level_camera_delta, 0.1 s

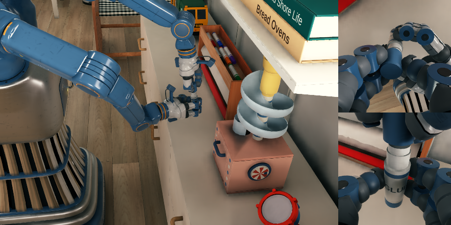R 105 710 1033, 86 4 51, 51 -11 -85, 18, tips 0 -20 115, 15 20 117, -15 21 117. L 97 633 1035, 19 98 3, -31 9 -95, 12, tips 0 18 116, 15 -17 117, -15 -16 117. Camera 805, 2 59 81, 100 -3 0

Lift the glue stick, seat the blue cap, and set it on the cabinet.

R500500500500500500485t500520487i500480488m500479487 L499501498500500500488t500495498i495504498m504503498
